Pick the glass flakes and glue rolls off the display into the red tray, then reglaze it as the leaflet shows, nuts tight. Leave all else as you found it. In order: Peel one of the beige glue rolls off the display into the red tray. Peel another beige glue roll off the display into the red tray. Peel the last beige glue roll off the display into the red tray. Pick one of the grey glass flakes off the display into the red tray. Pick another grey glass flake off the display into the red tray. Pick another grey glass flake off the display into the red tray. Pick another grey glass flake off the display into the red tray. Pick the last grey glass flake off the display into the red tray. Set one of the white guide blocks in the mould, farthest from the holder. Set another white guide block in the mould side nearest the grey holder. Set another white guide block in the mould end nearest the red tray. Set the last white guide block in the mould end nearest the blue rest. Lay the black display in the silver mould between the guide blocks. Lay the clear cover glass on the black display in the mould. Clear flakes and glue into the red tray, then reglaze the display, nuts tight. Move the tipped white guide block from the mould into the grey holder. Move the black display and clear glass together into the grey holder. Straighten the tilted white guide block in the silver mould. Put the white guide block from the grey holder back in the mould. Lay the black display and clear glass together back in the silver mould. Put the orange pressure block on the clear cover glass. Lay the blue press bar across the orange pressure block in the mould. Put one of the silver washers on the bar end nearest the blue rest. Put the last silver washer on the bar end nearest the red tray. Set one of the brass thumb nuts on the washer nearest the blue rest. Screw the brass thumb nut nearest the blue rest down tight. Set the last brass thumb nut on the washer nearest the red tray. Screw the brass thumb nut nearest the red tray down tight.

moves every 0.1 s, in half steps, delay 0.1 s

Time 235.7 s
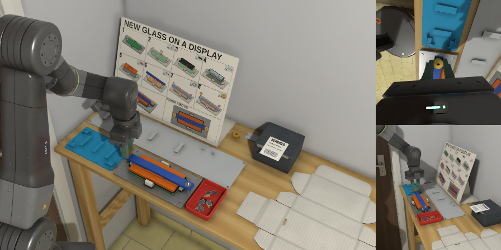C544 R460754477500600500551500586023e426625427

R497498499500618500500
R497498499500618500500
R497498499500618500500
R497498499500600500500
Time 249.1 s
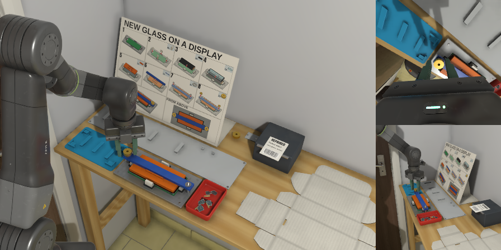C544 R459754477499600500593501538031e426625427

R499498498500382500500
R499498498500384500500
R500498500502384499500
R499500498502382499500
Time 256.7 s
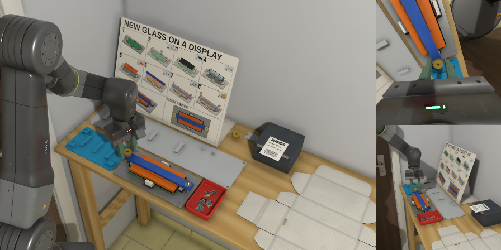C544 R460754477499600500440500420032e426625428

R499498498500382500500
R499498498500382500500
R499498498502384499500
R499500498502384499500
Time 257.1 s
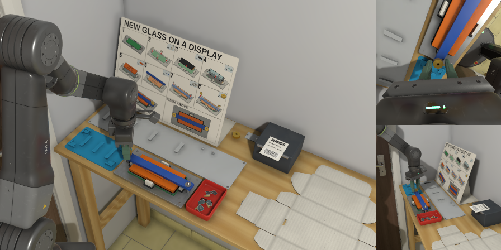C544 R460754477500600500524500403032e426625428

R499500498500382500500
R499498498500390500482
R499498498500430500500
R499500498500482500500
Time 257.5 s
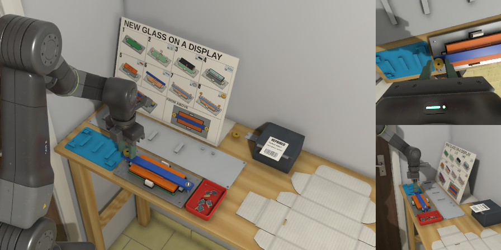C544 R460754477500600500583500445032e426625427

R500500500500544500500
R499498498500592500500
R499498498500614500500
R499498498500618500500
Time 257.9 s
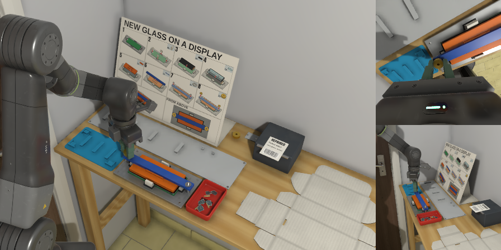C544 R460754477500600500541500409023e426625428

R499498498500618500500
R499498498500618500500
R499498498500618500500
R499498498500618500500
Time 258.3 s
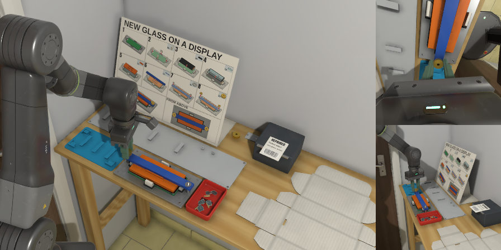C544 R460754477500600500454500411023e426625428

R498498497498618501500
R498498497498618501500
R498498497498618501500
R498498497498618501500
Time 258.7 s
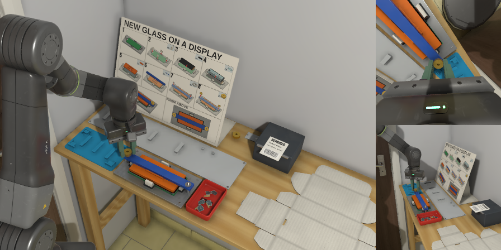C544 R460755477500600500402500480023e426625428

R498498497498618501500
R496498498498618501500
R496498498498618501500
R496498498499618503500
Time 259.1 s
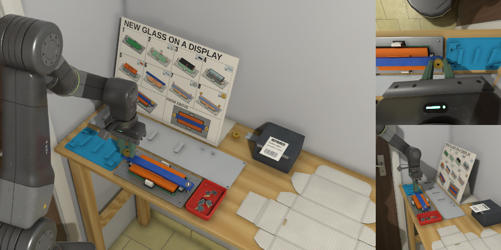C544 R460755477500600500423500564023e426625428

R496498498499618503500
R496498498500618500500
R496498498500618500500
R496498498500618500500
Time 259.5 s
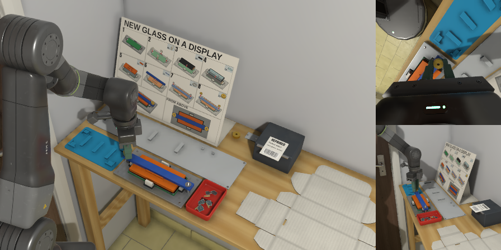C544 R460755477500600500502500600023e426625428

R496498498500618500500
R497498499501618502500
R497498499499618503500
R497498499498618501500
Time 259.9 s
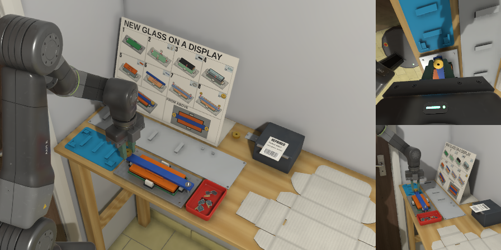C544 R460755477499600500579500561023e426625428

R497498499500620500500
R499498498500614500500
R498498497500572500500
hold
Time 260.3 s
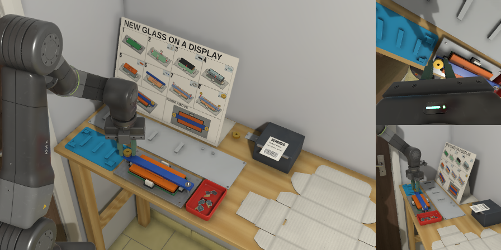C544 R460755477500600501600500491025e426625428

hold
hold
R496498498500500500510
R496498498500500500508
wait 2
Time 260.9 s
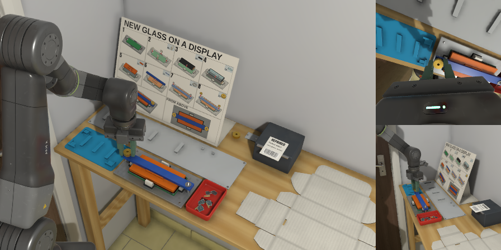C544 R460755477500600501599500489034e426625427

hold
hold
R500500500500474500500
R500500500500428500500
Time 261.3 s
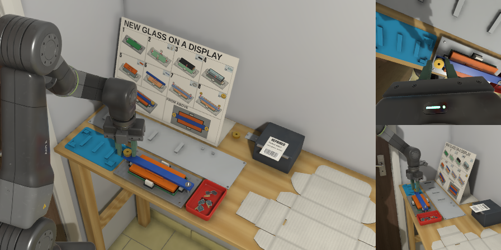C544 R459754477500600501600500492032e426625428

R499500498500398500500
R499498498500388500500
R499498498500386500500
R499498498500386500500
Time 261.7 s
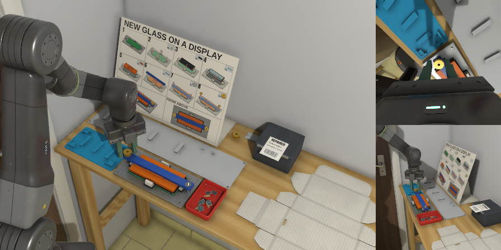C544 R460754477500600500578500563032e426625428

R499500498500412500482
R499500498501458502500
hold
hold
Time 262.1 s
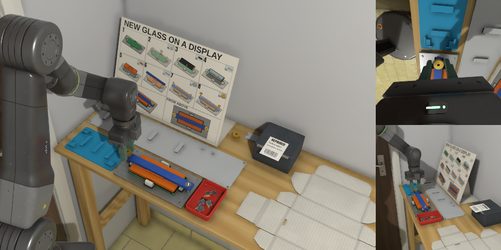C544 R460755477499600500537500593024e426625428

hold
R499498498500500500500
R499498498500526500500
R499498498499574498500
R499498498499608498500
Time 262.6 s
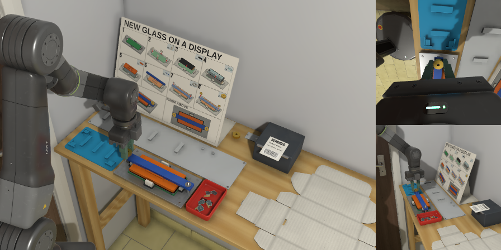C544 R460755477499600500550500587025e426625428

R499498498500618500500
R500498496500594500500
R498498497500546500500
hold
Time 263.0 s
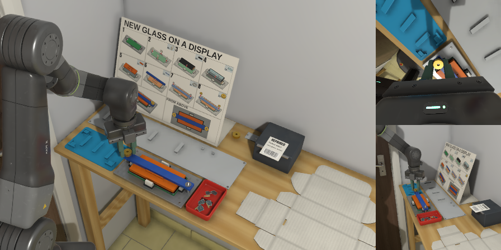C544 R460755477500600500595500532024e426625428

hold
R499498498500524500500
R499498498500546500500
R499498498500552500500
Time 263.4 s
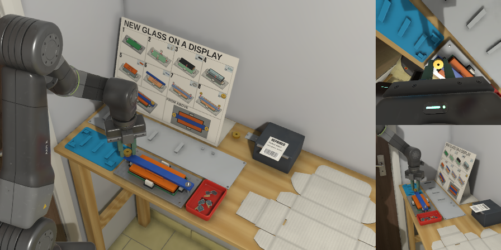C544 R460755477500600501598500519025e426625428

R497498499500550500500
R497498499500532500500
hold
R498500497
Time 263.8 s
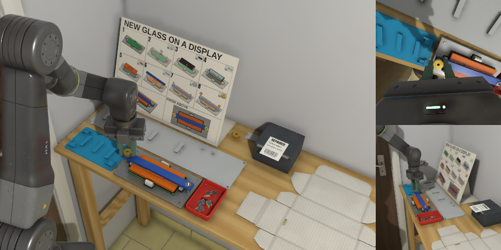C544 R460755477500600501599500490024e426625428

hold
R498500497500500500511
hold
R498496497498498501500
R498482497498496501500
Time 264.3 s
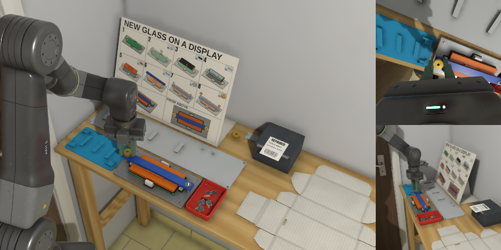C544 R460754477500600500599500490035e426625428

R499464498500492500500
R504444500503468501500
R513430502505440504500
R528426504507424505500
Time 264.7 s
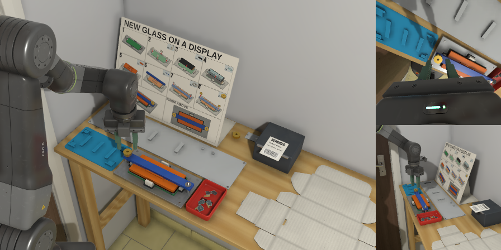C544 R461743477498600501599502514035e424622420

R546430508509416504500
R563440512509414504500
R574452515511414503500
R581466515512414500500
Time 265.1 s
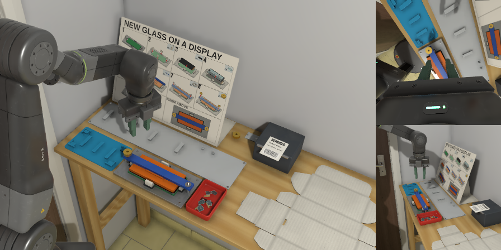C544 R474730480492600506571501571035e428621416

R584476516512414500500
R586484517513414499500
R588492516515414498500
R586496517517416497500
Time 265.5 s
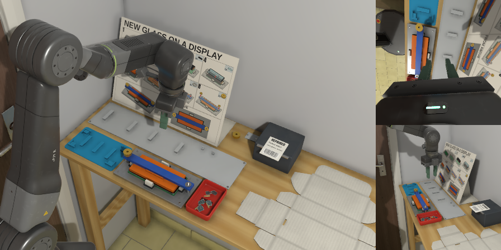C544 R493726484487599510513492599035e440626422

R586498517518416494500
R586500517518416494500
R587502519519416493500
R586506520521416492500
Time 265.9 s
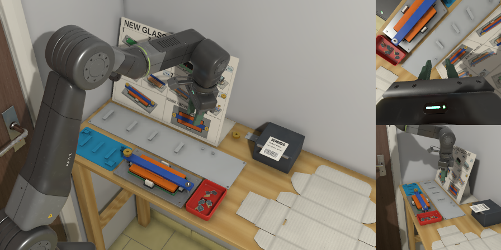C544 R513726488483598514452479585035e453634429

R584510521521416492500
R584516521521416492500
R583522523523416491500
R577530525526418489500
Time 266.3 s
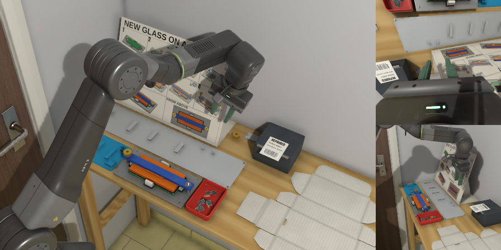C544 R532730493478596517410473535035e469647436

R572538528526418489500
R561552529527418487500
R546564531527420487500
R527572531529420486500
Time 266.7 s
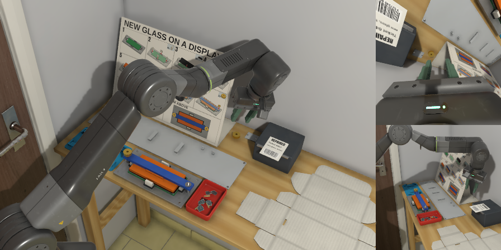C544 R546742500474594521406480471035e482665442

R510578529529422486500
R496568521525434488500
R490552515522450490500
R491526508512472493500
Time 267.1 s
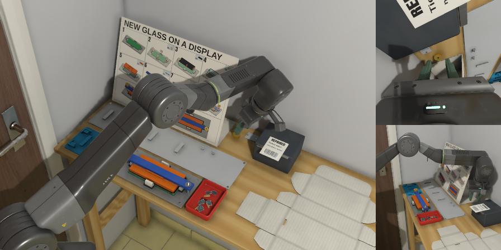C544 R547757505470592525431497427035e486675446

R496506500
hold
hold
R494510501502500499500
R490522503
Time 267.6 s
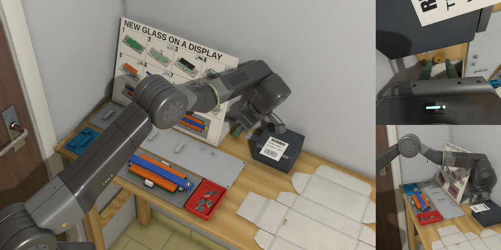C544 R546758506471592525434499425035e486675446

R489526504
R490520503500502500500
R492512502
R496506500
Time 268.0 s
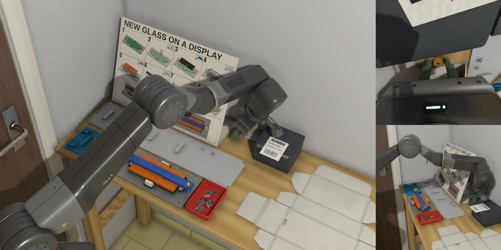C544 R544764507471592525434500425035e486676447

hold
hold
R499498498502500499465
hold
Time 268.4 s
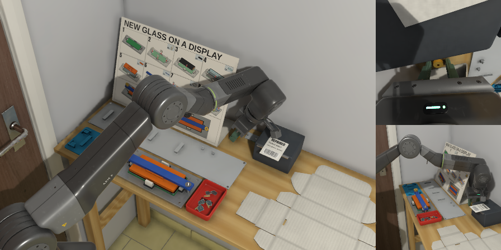C544 R544764507471592526434500425035e486677448

hold
hold
hold
hold
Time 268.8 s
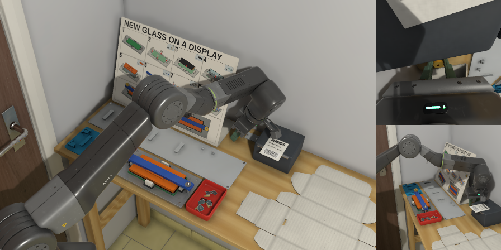C544 R544764507471592526434500425024e486676447

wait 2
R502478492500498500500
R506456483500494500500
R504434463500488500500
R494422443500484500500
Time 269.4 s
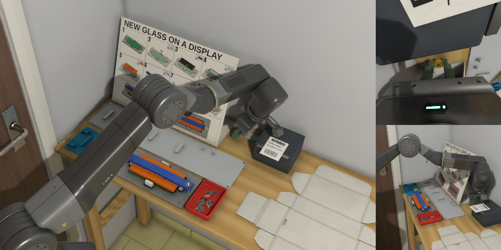C544 R545758505470592525436500423024e485673445

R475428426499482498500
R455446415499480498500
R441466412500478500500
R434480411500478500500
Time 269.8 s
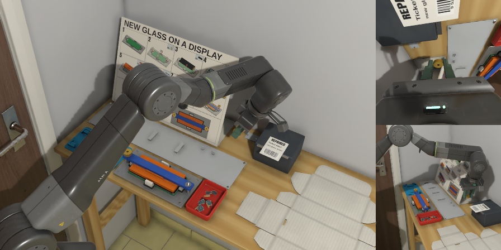C544 R539745488468592521448501415025e479655435

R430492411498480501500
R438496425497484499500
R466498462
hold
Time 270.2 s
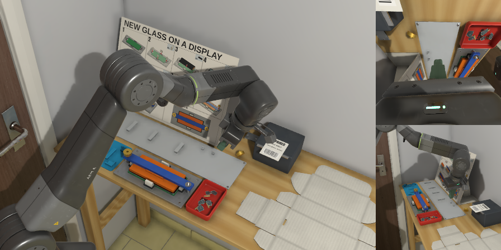C544 R526743472466593516459501409000e471644427

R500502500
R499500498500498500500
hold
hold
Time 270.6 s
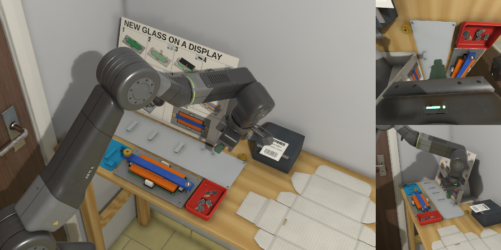C544 R526743472466593515460501408000e471644428

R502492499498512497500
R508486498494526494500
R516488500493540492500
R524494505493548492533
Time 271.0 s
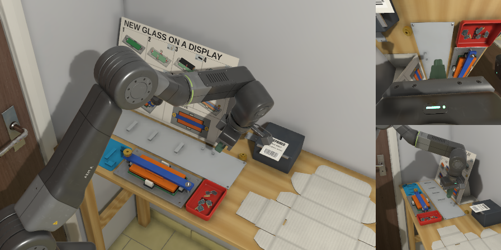C544 R527742471471594517448499414000e470642426

R527500507495552491500
R527504510495552491500
R525508511498552492500
R525510511500552493500
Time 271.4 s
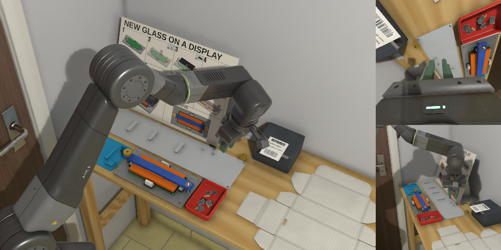C544 R534742474484596522419500441033e468641426

R522514510501554495500
R520516511504554495500
R520516511506552494500
R518518510507552496500
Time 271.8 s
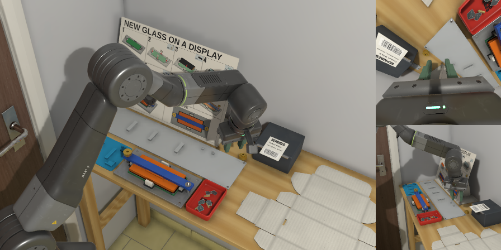C544 R539746476498596528403505478033e468641426

R515520510510552497500
R513522511510552497500
R513522511512552497500
R513524511515550498500
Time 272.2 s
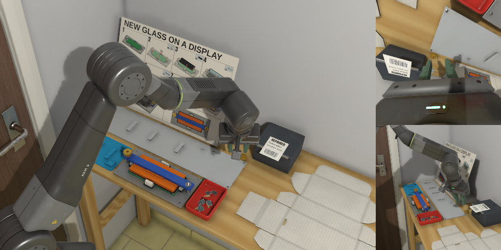C544 R543751479512594532402507518033e467641428

R511524510516550500500
R509524511518548499500
R508520509516540500500
R503514505512530500500
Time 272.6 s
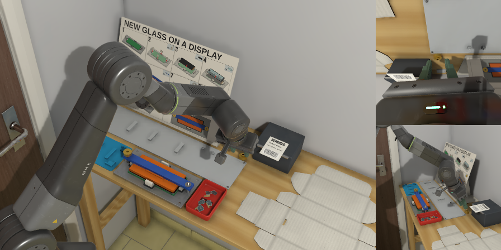C544 R545757482526589537415503553033e468642430

R501506502507516500500
hold
R499498498502502499500
hold
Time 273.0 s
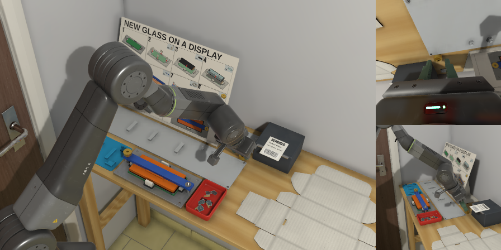C544 R546758482529588538421500562033e467643430

hold
R502504503494496494500
R504512507491492489500
R505518509492494491500
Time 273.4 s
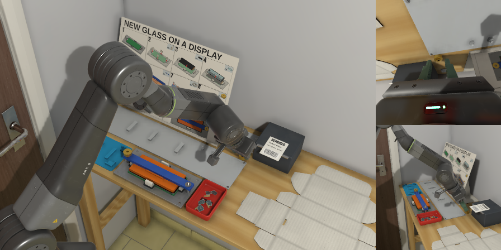C544 R547759483531588536420504560033e468644432

R505520509
R506514506499498498500
R503508501
hold
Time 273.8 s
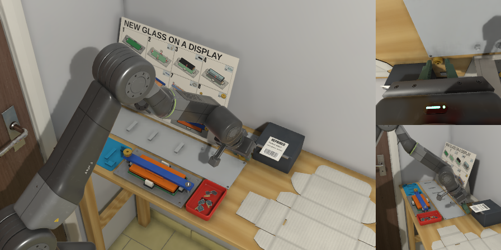C544 R548763485533588535419508558033e469646434

hold
R497496499499500498467
hold
R499498498
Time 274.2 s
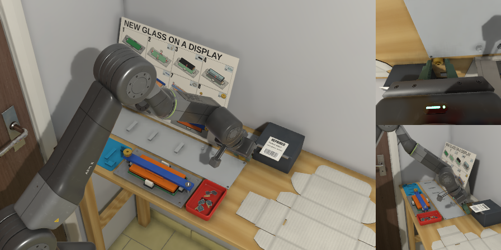C544 R548763485534588534419508558033e469646435

hold
hold
hold
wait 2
R495488496502502503500
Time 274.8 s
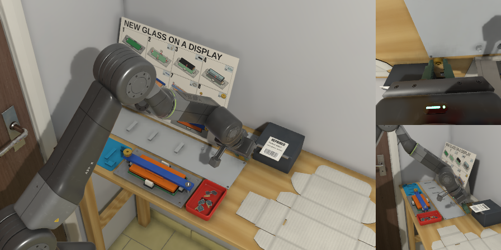C544 R548763485534588534419508558023e469646435

R490480492504506507500
R489478490506512518500
R489482490508516525500
R490484492508520530500
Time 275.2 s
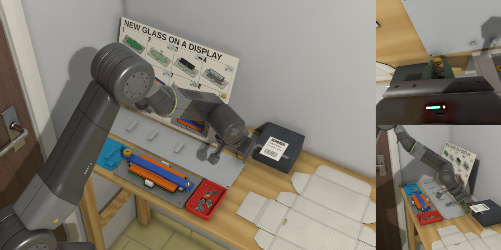C544 R546760483526590535424496565023e469644432

R491484489508522530500
R490486487508520530500
R487488486508520533500
R489490485506522534500
